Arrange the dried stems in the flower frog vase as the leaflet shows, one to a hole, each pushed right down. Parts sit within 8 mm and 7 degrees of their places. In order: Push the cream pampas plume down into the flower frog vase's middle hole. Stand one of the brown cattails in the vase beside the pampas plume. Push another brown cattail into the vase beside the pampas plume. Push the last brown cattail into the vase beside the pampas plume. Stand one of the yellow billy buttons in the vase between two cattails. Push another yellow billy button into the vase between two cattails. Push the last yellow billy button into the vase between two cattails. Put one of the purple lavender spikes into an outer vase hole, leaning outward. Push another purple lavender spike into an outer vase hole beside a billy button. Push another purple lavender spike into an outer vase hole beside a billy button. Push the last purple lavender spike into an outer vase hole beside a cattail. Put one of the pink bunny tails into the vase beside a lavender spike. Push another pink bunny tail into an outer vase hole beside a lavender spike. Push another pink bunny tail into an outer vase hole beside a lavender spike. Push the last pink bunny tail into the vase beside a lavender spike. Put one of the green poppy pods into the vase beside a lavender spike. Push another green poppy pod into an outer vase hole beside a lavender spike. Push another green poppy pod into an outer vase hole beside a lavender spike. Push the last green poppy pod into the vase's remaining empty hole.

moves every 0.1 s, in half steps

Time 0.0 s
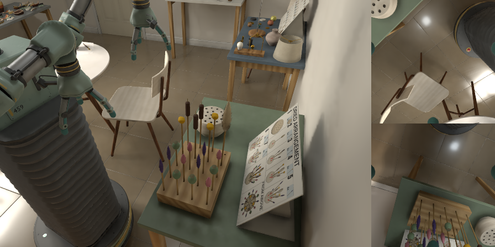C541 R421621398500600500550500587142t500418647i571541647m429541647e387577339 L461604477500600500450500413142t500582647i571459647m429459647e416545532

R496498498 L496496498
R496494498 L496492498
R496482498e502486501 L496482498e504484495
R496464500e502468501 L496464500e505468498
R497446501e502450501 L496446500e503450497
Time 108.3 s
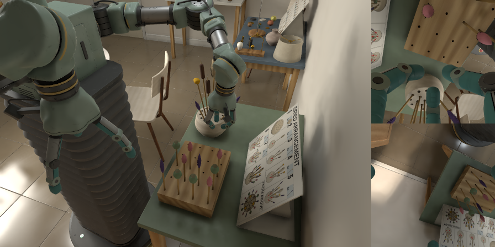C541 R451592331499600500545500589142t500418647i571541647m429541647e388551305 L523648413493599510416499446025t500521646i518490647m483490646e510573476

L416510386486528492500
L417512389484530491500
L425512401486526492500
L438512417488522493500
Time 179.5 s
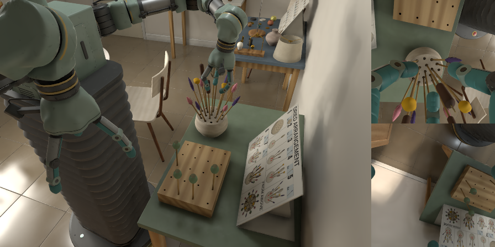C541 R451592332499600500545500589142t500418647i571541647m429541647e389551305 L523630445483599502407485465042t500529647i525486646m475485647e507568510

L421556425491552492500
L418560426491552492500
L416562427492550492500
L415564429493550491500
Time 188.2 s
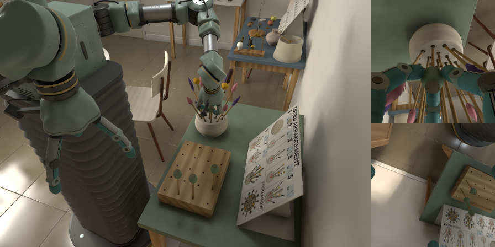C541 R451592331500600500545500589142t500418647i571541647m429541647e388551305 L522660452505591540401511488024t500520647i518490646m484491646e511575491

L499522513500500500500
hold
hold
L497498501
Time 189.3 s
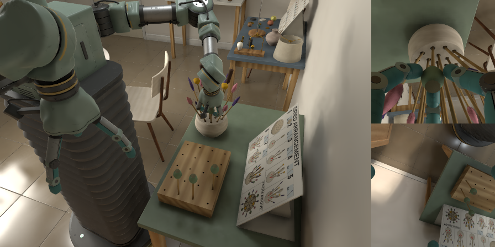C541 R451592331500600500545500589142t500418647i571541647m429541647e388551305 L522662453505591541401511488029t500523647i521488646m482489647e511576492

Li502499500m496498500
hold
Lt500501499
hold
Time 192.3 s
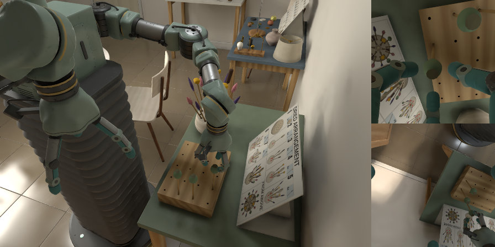C541 R451592331500600500545500589142t500418647i571541647m429541647e388551304 L520663384500600500400500499042t500529647i525486647m475486647e504588451

hold
hold
hold
L500518504
L502536505
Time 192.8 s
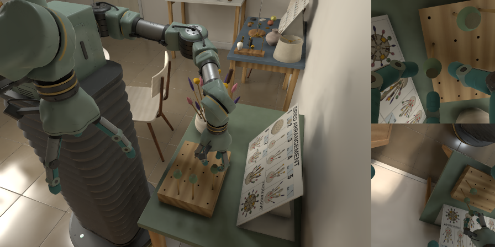C541 R451592331500600500545500589142t500418647i571541647m429541647e388551304 L520663384500600500400500499042t500529647i525486647m475486647e504588452

L501550507500502500500
L501546507
L499530506
hold
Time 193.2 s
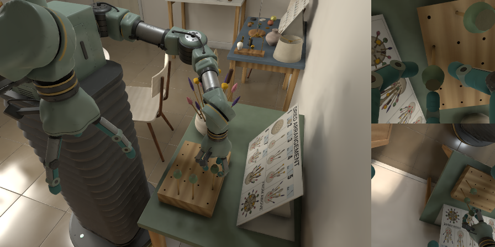C541 R451592331500600500545500589142t500418647i571541647m429541647e388551304 L520671385500600500400500500042t500529647i525486647m475486647e503593451

L498504504
Lt500495500i496502500m504502500
Lm504503500
Lt500495500i496503500m504503500
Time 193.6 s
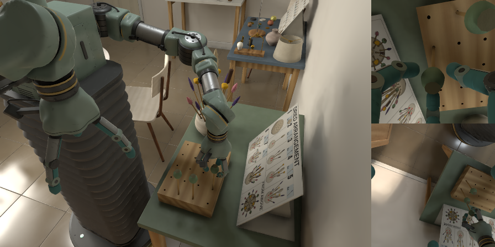C541 R451592331500600500545500589142t500418647i571541647m429541647e388551304 L520671385500600500400500500036t500526647i523487647m477487647e503593451

Lt500495500i496503500m505503500
Lt500495500i496503500m505502500
L498496504t500495500i495502500m505502500
Lt500499500i495502500m502501500
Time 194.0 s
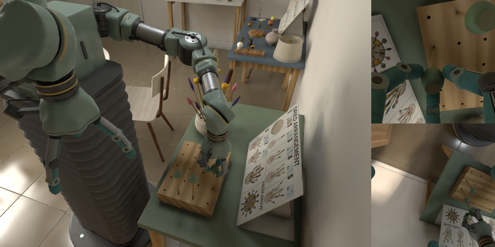C541 R451592331500600500545500589142t500418647i571541647m429541647e388551304 L520671385500600500400500500027t500521647i519489647m482489647e503593451

Lt500495498i494503497m506504497
Lt500491496i489506494m511507494
Lt500489495i487508493m514508493
Lt500491496i490506495m511506495
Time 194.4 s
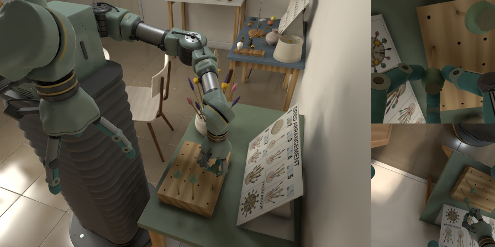C541 R451592331500600500545500589142t500418647i571541647m429541647e388551304 L520671385500600500400500500024t500520647i518490646m482490647e503593451

hold
Lm511506494
Lt500491496
Li489506494m512507494
hold
Lt500490496i488507494
L497478503
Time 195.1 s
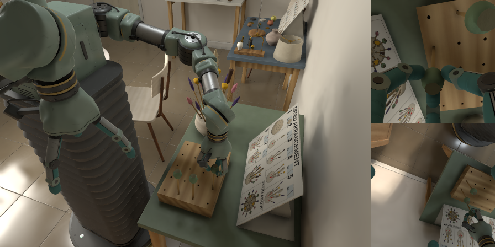C541 R451592331500600500545500589142t500418647i571541647m429541647e388551304 L520671385500600500400500500024t500520646i518490646m483490646e503593451

L495446502m513508494
L496418500t500490495m513508493
L493406501t500489495i487507493e507450505
L500410511496494498500
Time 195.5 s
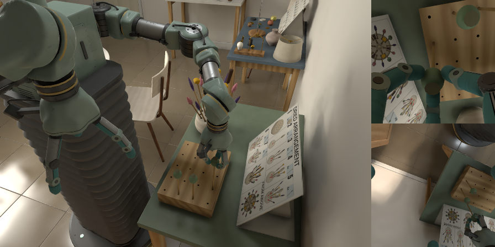C541 R451592331500600500545500589142t500418647i571541647m429541647e388551304 L520660384500600500400500500024t500520646i518490646m483490646e504587452

L512426527494486499500i487508493m514508493
L532440553488478497500i486508493m514509493
L553442579484474497500
L566442600482472497500
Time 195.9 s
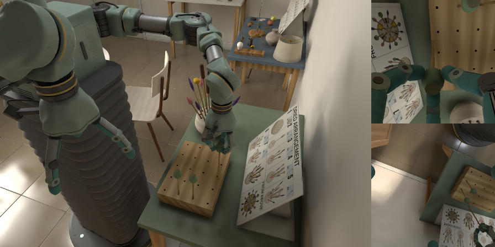C541 R451592331500600500545500589142t500418647i571541647m429541647e389551305 L526650392502600493401501488024t500520646i518490646m483490646e508581462

L572436611481474498500
L571436615481474498500
L568434616483476499500
L565434617483476499500
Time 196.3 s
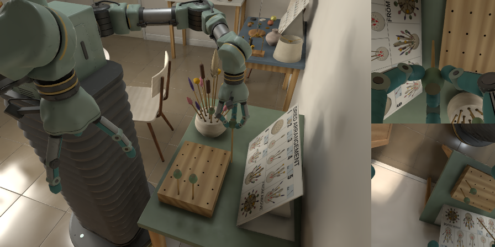C541 R451592331500600500545500589142t500418647i571541647m429541647e388551305 L537639410505599484403500474024t500520646i518490646m483490646e511577484

L562434620484476502500
L559434621484476502500
L556432624484476502500
L551434626485476504500
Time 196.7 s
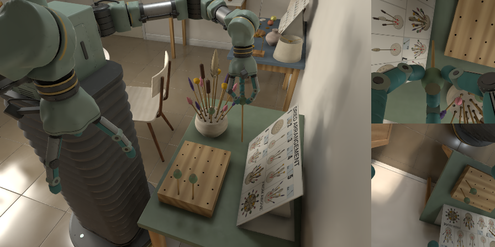C541 R451592331500600500545500589142t500418647i571541647m429541647e388551304 L547629429506597475408496461024t500520646i518490646m483490646e509574504

L546432626485476504500
L541434628487476505500
L536438630487476505500
L530440634486474507500
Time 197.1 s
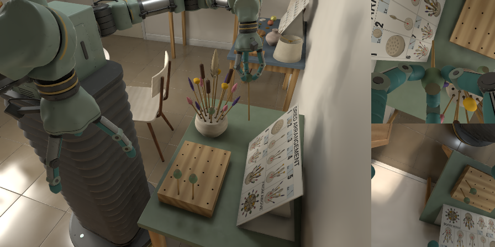C541 R451592332500600500545500589142t500418647i571541647m429541647e388551305 L554619450507595469414490450024t500520646i518490646m483490646e504571520

L522446638487474510500
L514452641486472512500
L504462643488472512500
L491474644489470515500
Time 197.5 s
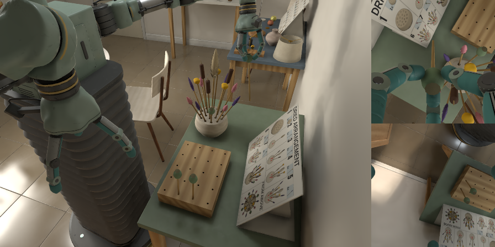C541 R451592332500600500545500589142t500418647i571541647m429541647e389551305 L557612472507593463424481438024t500520646i518490646m483490646e497570534

L476490642490470518500
L462510636493470521500
L450532629495470522500
L437554612498470521500
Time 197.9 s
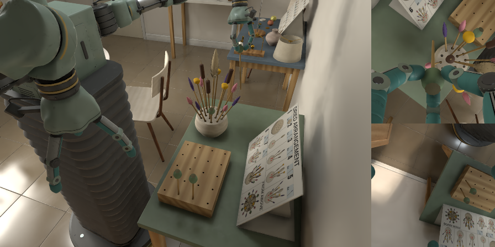C541 R451592332500600500545500589142t500418647i571541647m429541647e389551305 L551614494503591460438470428024t500520646i518490646m483490646e488573547

L428574598498472521500
L422590580500476520500
L422602565501478518500
L423610548502480516500
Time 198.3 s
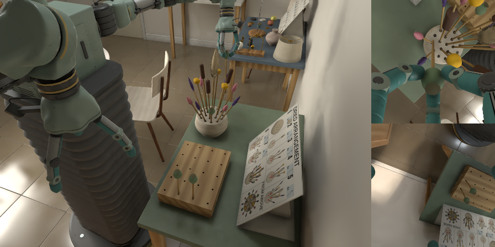C541 R451592332499600500545500589142t500418647i571541647m429541647e389551305 L539629507499591460452464420024t500520646i518490646m483490646e476578558

L428614537502482516500
L437608525501484513500
L452592516500486511500
L468566508499490506500
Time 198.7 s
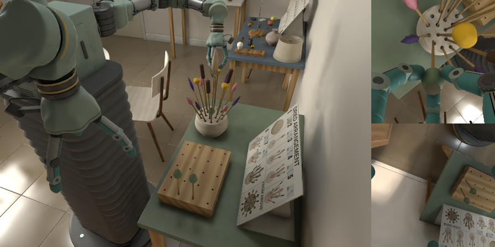C541 R451592332499600500545500589142t500418647i571541647m429541647e389551305 L530647511496591460462461416024t500520646i518490646m483490646e469581564

hold
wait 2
L496498498
hold
L496498498
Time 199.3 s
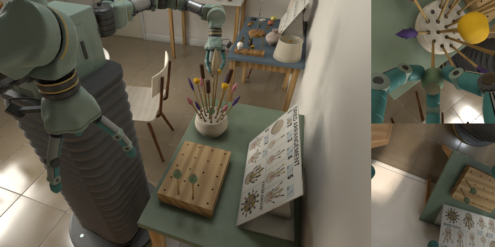C541 R451592332499600500545500589142t500418647i571541647m429541647e389551305 L529650512496591459464461415024t500520646i518490646m483490646e468581564

L492504499
L491510496
L492516494
L494518489
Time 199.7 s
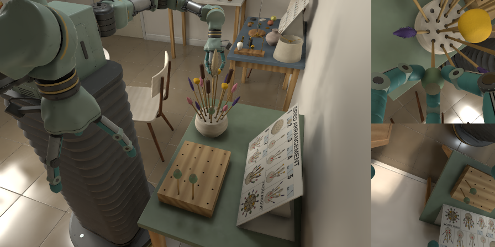C541 R451592332499600500545500589142t500418647i571541647m429541647e389551305 L528652511496591459464461415024t500520646i518490646m483490646e468582564

L497526481
L499534476
L499544471
L497548472
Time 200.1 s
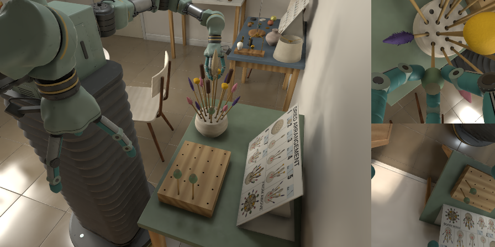C541 R451592332499600500545500589142t500418647i571541647m429541647e389551305 L528657508496591460464461415024t500520646i518490646m483490646e470583563

L495538481
hold
hold
hold
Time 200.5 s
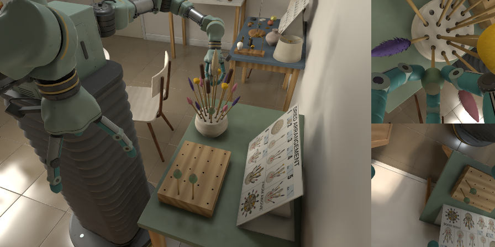C541 R451592332499600500545500589142t500418647i571541647m429541647e389551305 L528662506496591460464461415024t500520646i518490646m483490646e472584561

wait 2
Lt500494498i493505497m508505497
Lt500501500i499500500m501500500
Lt500502500i501499500m499499500
Lt500502500i502498500m498499500
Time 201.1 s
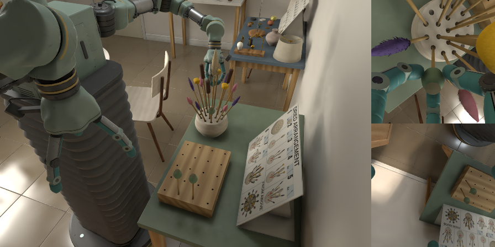C541 R451592332499600500545500589142t500418647i571541647m429541647e389551305 L528662506496591460464461415027t500522647i519489646m481489647e472584561

Lt500503500i503498500m497498500
hold
Lt500502500m498499500
Lt500502500m498499500
hold
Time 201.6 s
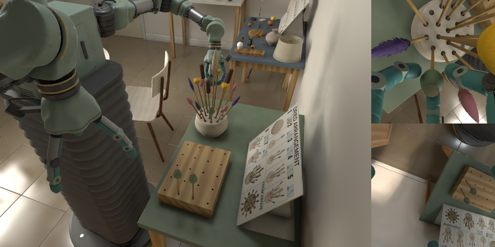C541 R451592332499600500545500589142t500418647i571541647m429541647e389551305 L528662506496591460464461415034t500525647i522488647m478488647e472584561

hold
L498480506t500503500i503498500m497498500
L499452517t500503500
L495420528501502498500i503498500
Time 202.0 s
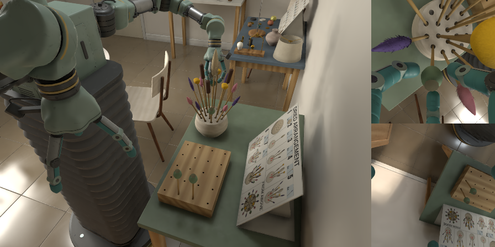C541 R451592332499600500545500589142t500418647i571541647m429541647e389551305 L528659507496591460464461415040t500528647i524486647m476486647e471583562

L481392533502506494500
L464376528505510493500
L447368517506512492500
L434370496508512491500
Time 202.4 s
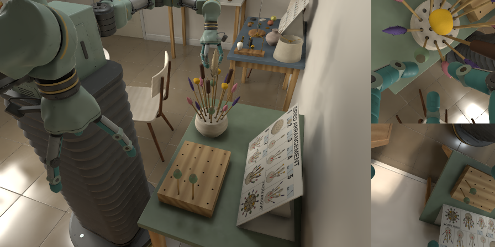C541 R451592332499600500545500589142t500418647i571541647m429541647e389551305 L523639511497592462458464417041t500529647i525486647m475486647e464580567

L424378474509514489500
L421392447509514489500
L420410422509516489500
L425434401509518489500
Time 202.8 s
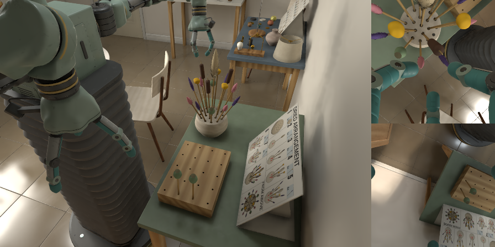C541 R451592332499600500545500589142t500418647i571541647m429541647e389551305 L511623503501594467449472419041t500529647i525485647m475486647e458578570

L433458382509518489500
L443480369509518489500
Re502498501 L450496363508516491500e603490433
L459512361508516491500e614486416
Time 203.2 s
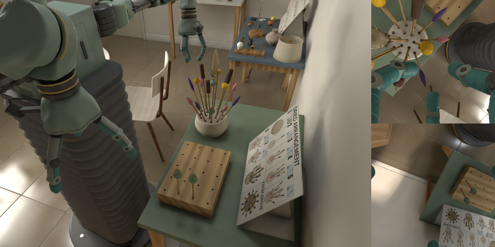C541 R451592332499600500545500589142t500418647i571541647m429541647e389551305 L502620482504596472440480423041t500529647i525485647m475486647e470578563

L466522360508516492500
L471530359508516492500
L475538359509514495500
L481542361507514494500
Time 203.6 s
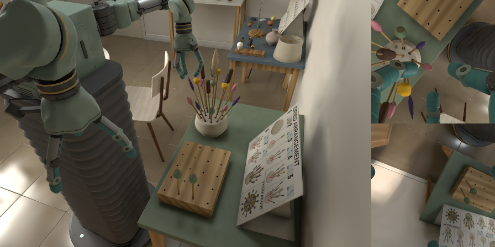C541 R451592332499600500545500589142t500418647i571541647m429541647e389551305 L499625460505597477433486427041t500529647i525485647m475486647e489576546

L485546361506514496500
L489548363506514496500
L493552364508514497500
L494554365508514497500
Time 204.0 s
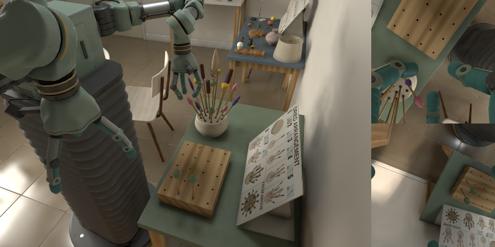C541 R451592331499600500545500589142t500418647i571541647m429541647e389551305 L498634438505598481427491432041t500529647i525485647m475486647e504578521

L498556367506514496500
L500556367506514496500
L502556368506514496500
L504556369508514497500
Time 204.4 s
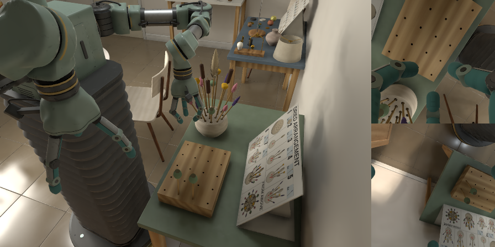C541 R451592331499600500545500589142t500418647i571541647m429541647e388551305 L498643416505599485422494437041t500529647i525485647m475486647e510583496

L506556368508514497500
L506558368508514497500
L506558368508514497500
L507556372508514497500
